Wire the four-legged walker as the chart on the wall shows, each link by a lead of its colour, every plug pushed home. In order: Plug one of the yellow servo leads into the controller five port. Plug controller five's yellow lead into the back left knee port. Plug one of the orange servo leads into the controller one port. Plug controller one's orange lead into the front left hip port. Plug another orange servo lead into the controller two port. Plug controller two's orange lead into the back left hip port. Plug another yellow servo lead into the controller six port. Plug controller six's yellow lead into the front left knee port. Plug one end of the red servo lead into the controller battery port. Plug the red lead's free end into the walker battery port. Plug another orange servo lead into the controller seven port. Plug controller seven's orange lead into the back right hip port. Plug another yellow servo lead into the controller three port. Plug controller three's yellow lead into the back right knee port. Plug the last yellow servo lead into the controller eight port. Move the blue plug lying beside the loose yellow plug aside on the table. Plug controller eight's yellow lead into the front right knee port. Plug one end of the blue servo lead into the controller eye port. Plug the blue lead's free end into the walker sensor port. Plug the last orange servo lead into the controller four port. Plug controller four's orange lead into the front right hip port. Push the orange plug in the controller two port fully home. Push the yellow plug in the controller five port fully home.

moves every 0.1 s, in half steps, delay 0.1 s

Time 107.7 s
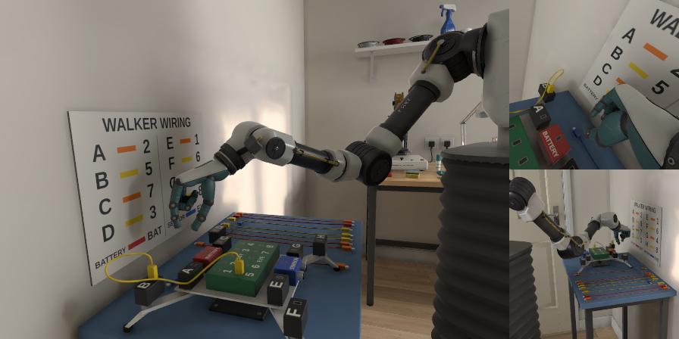C510 R462553396478595479407474476009t515530625i515564626m507543574r490540566l479539559e568533438

R514498544524474509500
R512500543524474511500
R511500545524474511500
R511502545524474509500
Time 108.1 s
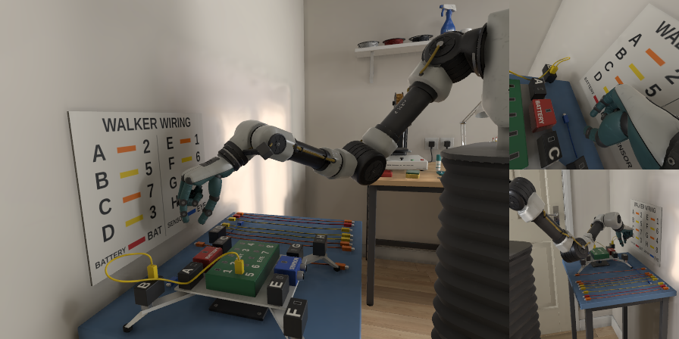C510 R464553405474596492415473455009t515530625i515564626m507543574r490540566l479539559e569534447

R512502547526474510500
R512504547526474510500
R510504547526474510500
R509506550526474510500
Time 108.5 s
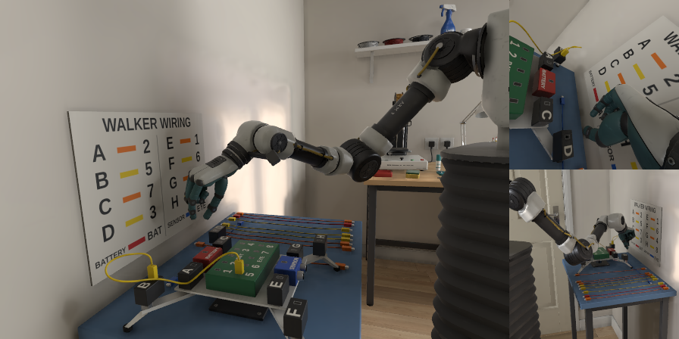C510 R466554415468595504427478436009t515530625i515564626m507543574r490540566l479539559e570533457

R506508552526476510500
R503510555524476511500
R500512556526476512500
R493518557526476512500
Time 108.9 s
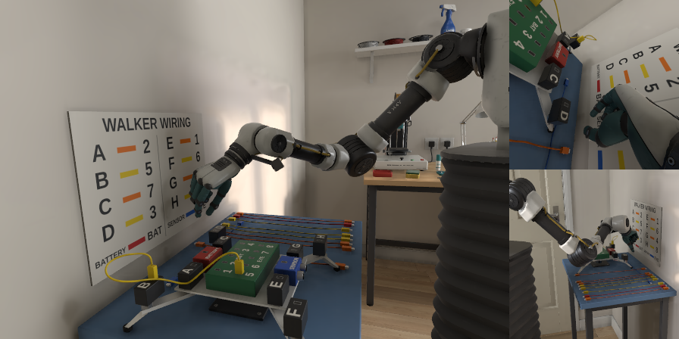C510 R466557428458589515443487419009t515530625i515564626m507543574r490540566l479539559e572531469

R488526555526476510500
R480536548524476509500
R478540535521480508500
R482538519512486507500
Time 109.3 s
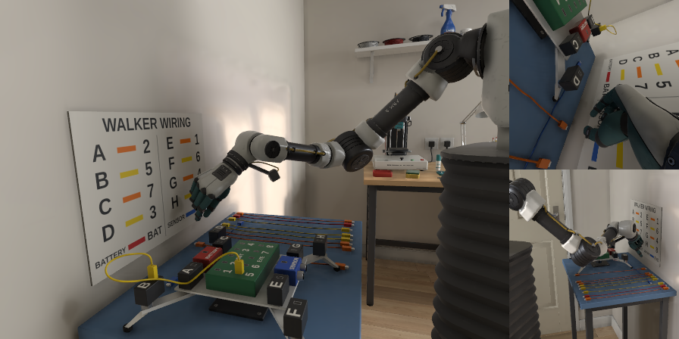C510 R462563437450584522456497410009t515530625i515564626m507543574r490540566l479539559e571529473

R491530507505494504500
R499518502502498501500
hold
hold
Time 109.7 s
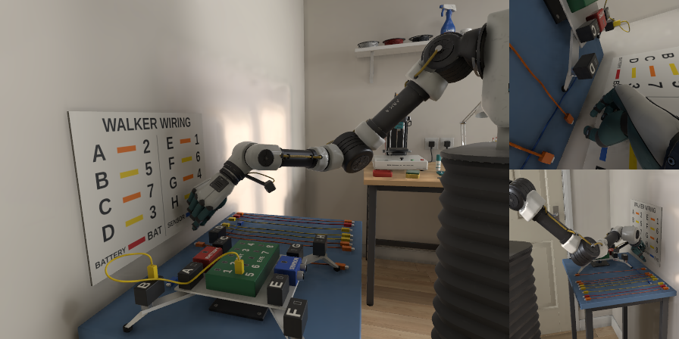C510 R460569439448582523460500408009t515530625i515564626m507543574r490540566l479539559e570529471

hold
hold
R504520500
R506542500501500503500
R506552500
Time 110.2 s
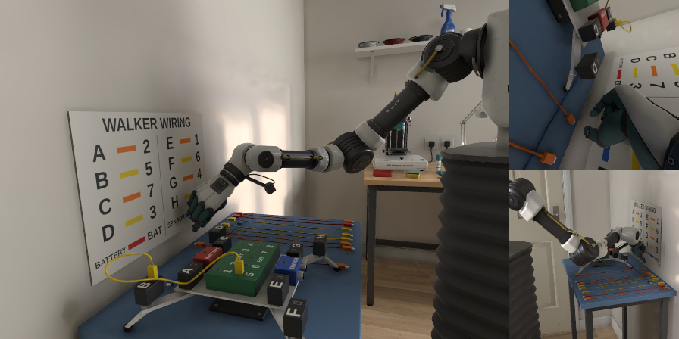C510 R460572439448582523460500408009t515530625i515564626m507543574r490540566l479539559e571529470

R503542499
R503530499
R503518497
R503508499
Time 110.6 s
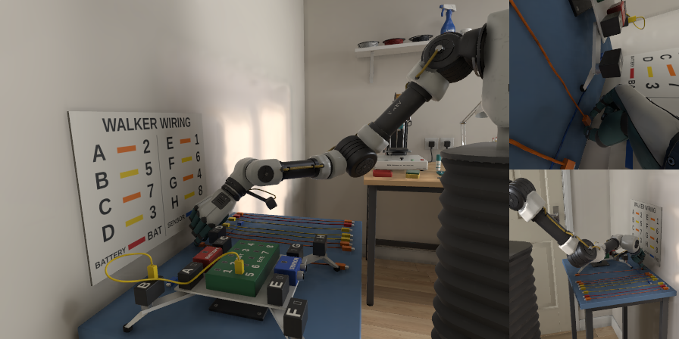C510 R461580439447582523460500408009t515530625i515564626m507543574r490540566l479539559e572532467

hold
hold
Rt500506500i500494500
hold
Rt501506500i501493500
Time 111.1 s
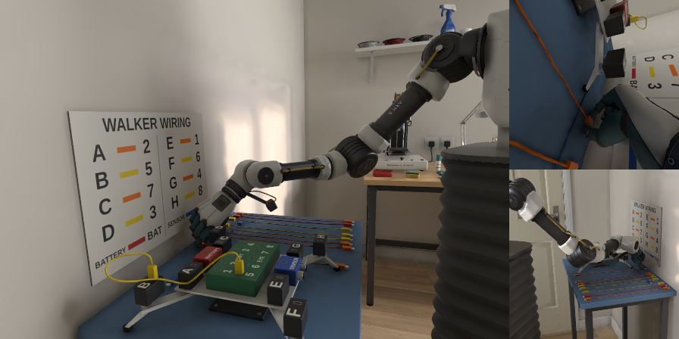C510 R460581439447581523460500408005t515532625i515562626m507543574r490540566l479539559e572532466

Rt500506500i501492500
Rt500504499i501494498
Rt501508497i502491496m500500498r500500498l500500498
Rt501510496i502490495m500500497r500500497
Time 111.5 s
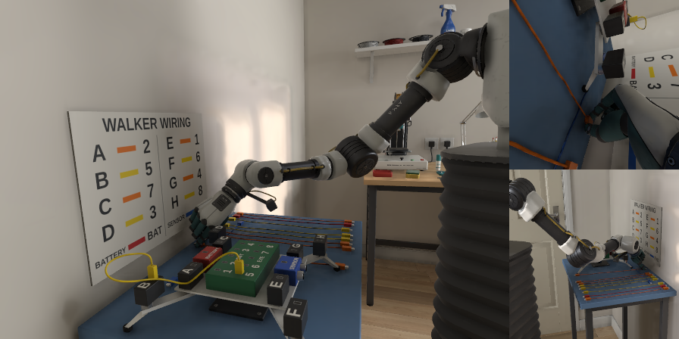C510 R461581439447581523460500408001t515535625i515559627m507543574r490540566l479539559e572532466

Rt501511496i502489496m500500497r500500497l501500497
Rm500500497r500500497
Rt501510497m500500497r500500497l501501497
hold
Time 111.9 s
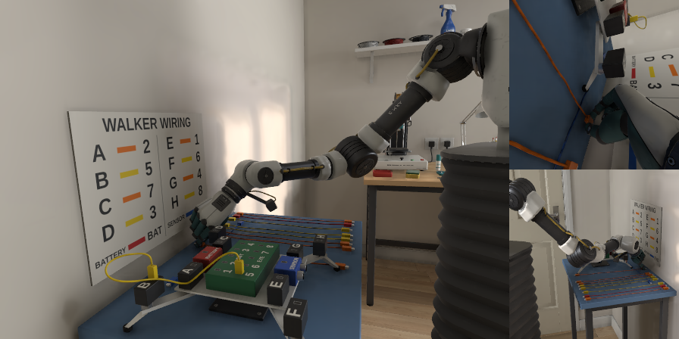C510 R460581439447581523460500408000t515536624i516559626m507544571r490540562l479539556e572532466

Ri502488497m500500497r500500497l500500498
R506498502m500500497l500500498
R509498510m500500497r500501497l500500498
R511498515
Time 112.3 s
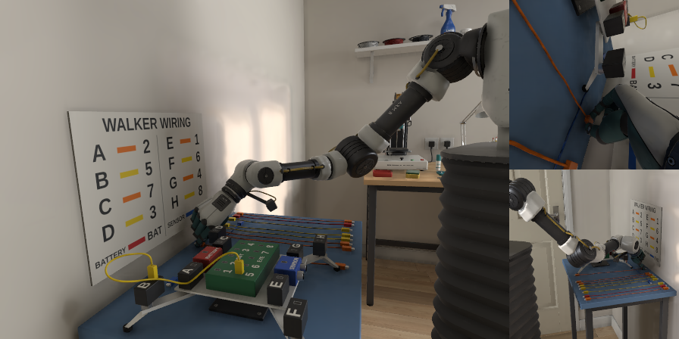C510 R461581439447581523460500408001t515536624i516559626m507544566r491540559l479540553e572532467

R513498516500498500500m500500497l500501499
R511498515m500501498r499501499
R511498515
R510498512
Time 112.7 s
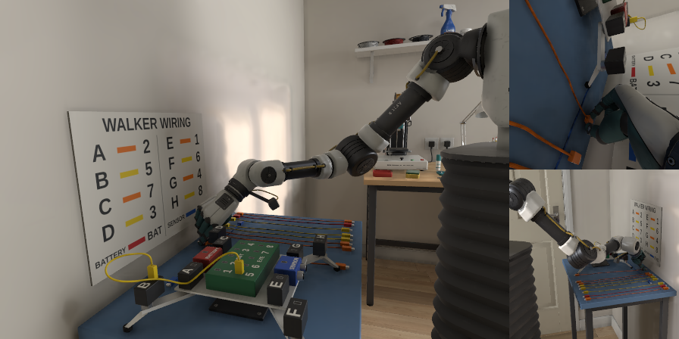C510 R462581442446581523460499408001t515536624i516559626m507544564r490541557l479541552e573532470

Rm500501499r500501499l500501499
hold
hold
Rt501505499i501494498
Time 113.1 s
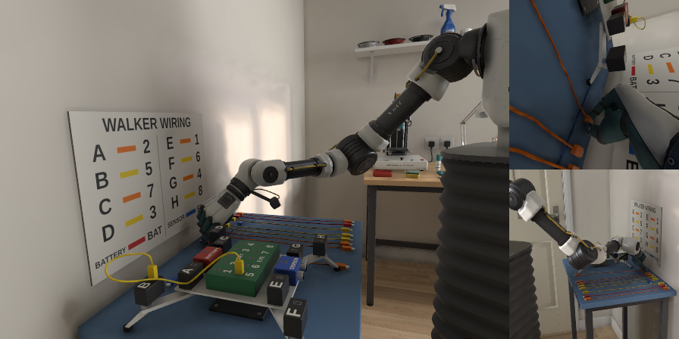C510 R463581444446581523461500408001t515536624i516559626m507546563r490542556l478542551e574531473

Rt500501500i500501500m500499501l500499501
Rt500498500i500502500
Rt500496500i499504500
Rt500493499i499508499m500500502r500499502l501500502
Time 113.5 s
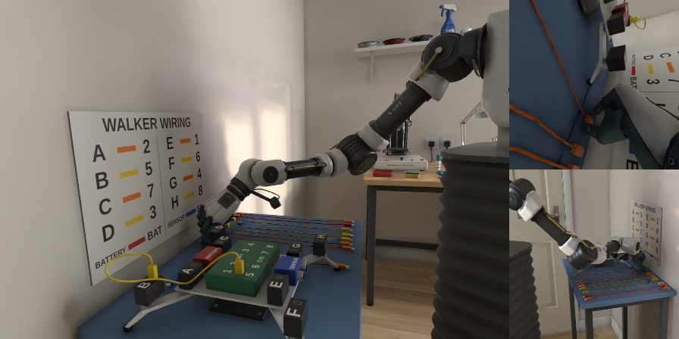C510 R463581444446581523461500408004t515534625i516560626m507545564r490542556l478541552e574531473

Rm500500504r500497503l500500503
Rt500498500r500498506l500499503
Rm499498505r500499504l501497503
Rt501504500i501497500m499499507r500500506l501499505
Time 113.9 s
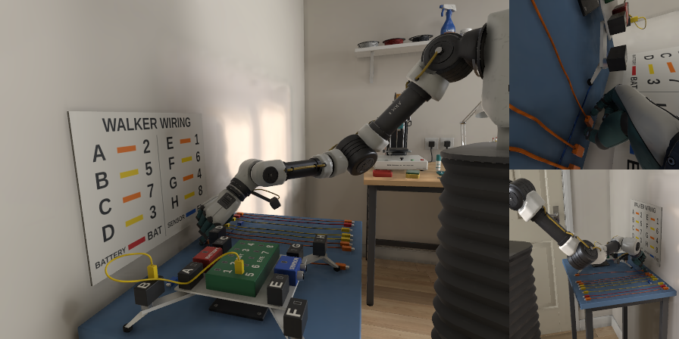C510 R463581444447581523461500408012t514528624i515568625m507544568r490540562l478539555e574531473

Rt501505499i501494499m500500503r500501502l501500502
R502490501m500501499r500501499l500501499
R502478501t500498500i499500500m500500502r500500502l500500502
R502456501i499502501m500500502r500500502l500500502
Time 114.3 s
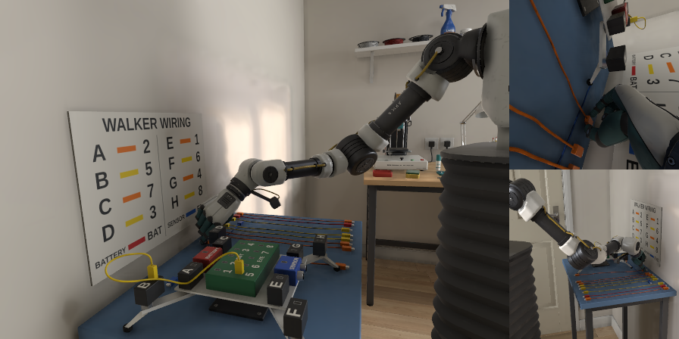C510 R463581444447581523460500408005t515533623i516562625m506544571r490541563l479539557e574531473

R503432499t500497501m500500502
R503432499m500500501r500500501
R503460499
hold
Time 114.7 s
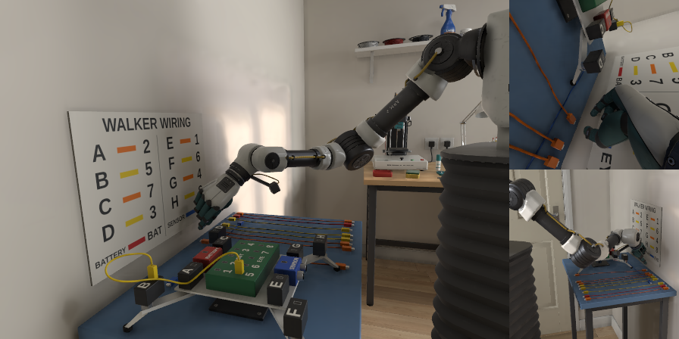C510 R463570444446581523461500408010t515529624i515565626m507543573r490540566l479539559e574528477

R503496499
hold
R504494500t500501500i500499500
R511486500501496503500
R520476499502492505500
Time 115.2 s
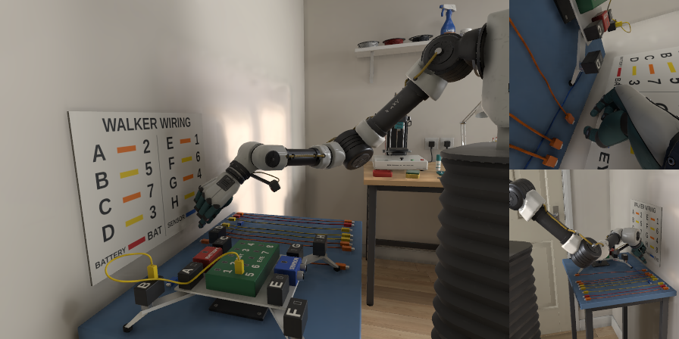C510 R464569444446581523461500408009t515529625i515565626m507543574r490540566l479539559e574528478

R524476498506484513500
R524484498507476520500
R522498498506472524500
R515508499505474526500
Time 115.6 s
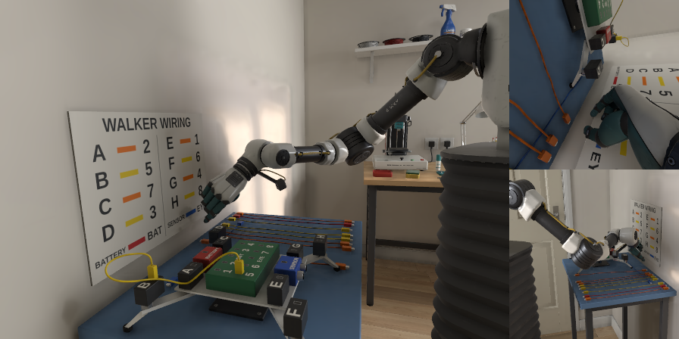C510 R467566443436574518473500404009t515530625i515564626m507543574r490540566l479539559e577526485

R511518498504482518500
R507522498503490510500
R503516497
hold
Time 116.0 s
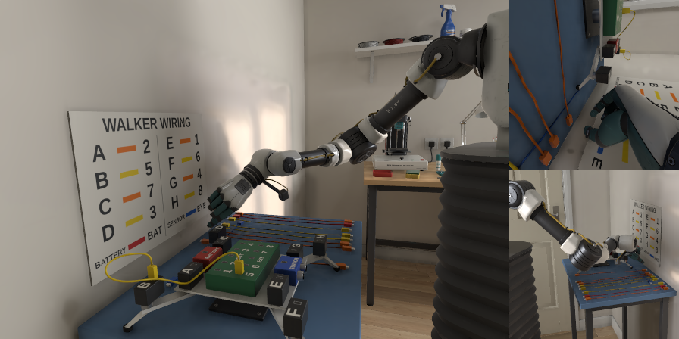C510 R469569443427567512484500401009t515530625i515564626m507543574r490540566l479539559e581526489

hold
hold
R494508498499512497500
R488520498498524493500
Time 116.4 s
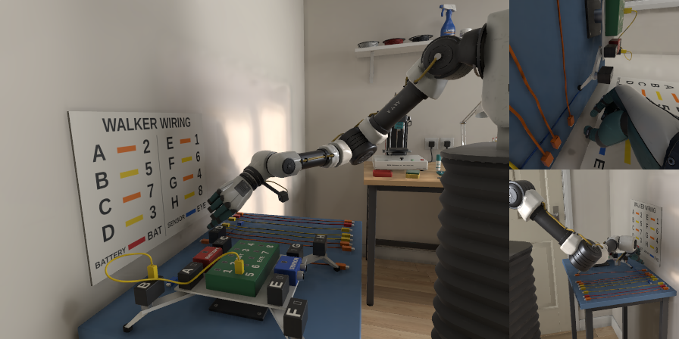C510 R468570443427567513483500401009t515530625i515564626m507543574r490540566l479539559e581526489

R487526495497530490500
R489522496496530492500
R491526496498526495500
R492532499500518496500
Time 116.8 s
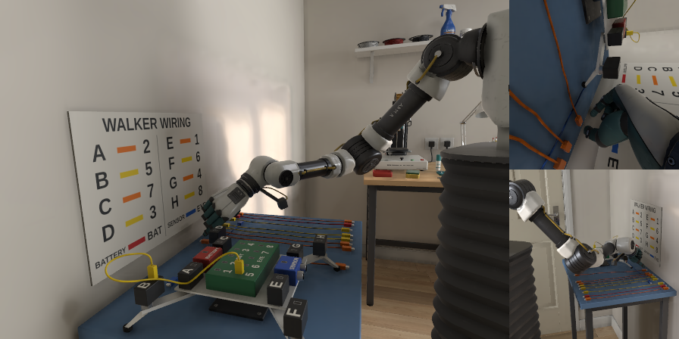C510 R466577443435572526462499407009t515530625i515564626m507543574r490540566l479539559e580534477

R494530500501510498500
R496520500
hold
R502500501
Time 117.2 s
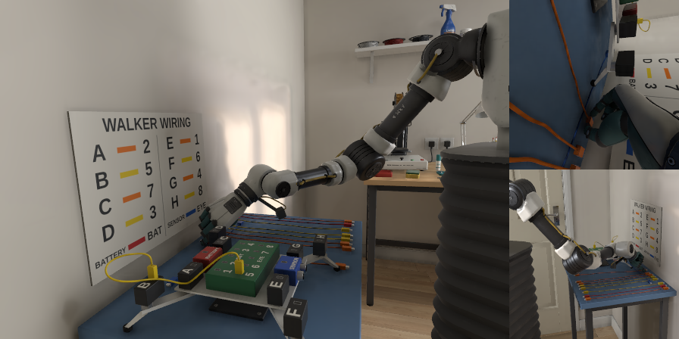C510 R464581443437572529458500409009t514530624i515564626m507543574r490540566l479539559e580536472

hold
Ri500499500
hold
Rt501505500i501494500
hold
Rt501506500i501493500
Rt500505500i501492499
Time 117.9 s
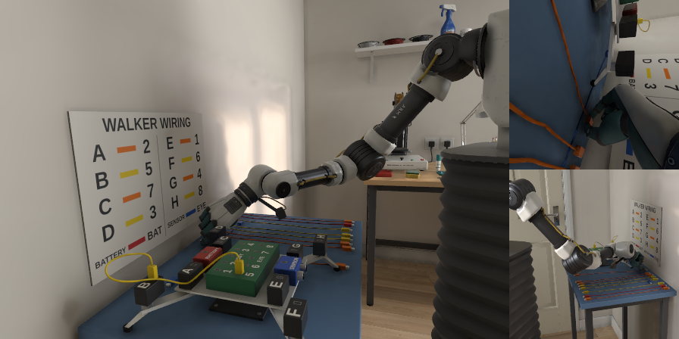C510 R464581443437572529458500409003t515534625i515562626m507543574r490540566l479539559e580536472

Rt500505500i501491499
Rt501505498i502491497r500500499
Rt501511496i502486495m500500497r500500497l500500498
Rt502517493i503481492l501500497
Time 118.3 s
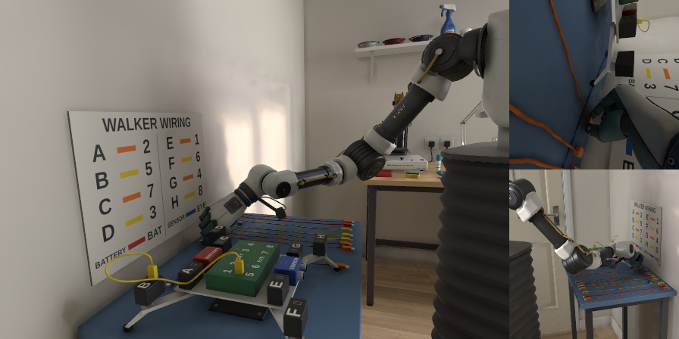C510 R464581443437572529458499409001t515535625i515559627m506543574r490540566l479539559e580536472

Ri503482493m500500497r500500497
Ri504481493m500500497r500500497l501501498
Ri503481493m500500497r500500497l501501498
Rm500500497r500500497l500500498
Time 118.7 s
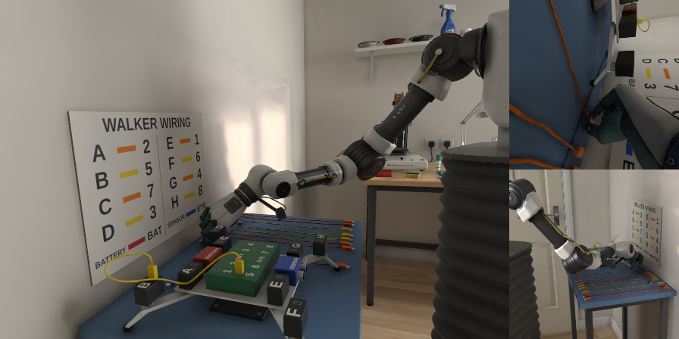C510 R464581443437572529458499409000t515536624i516559626m507544570r490540562l479540556e580536472

Rm500500497r500500497l500500498
R502498501
R504486500t502516495m500500497r500501498l500501498
R504468500
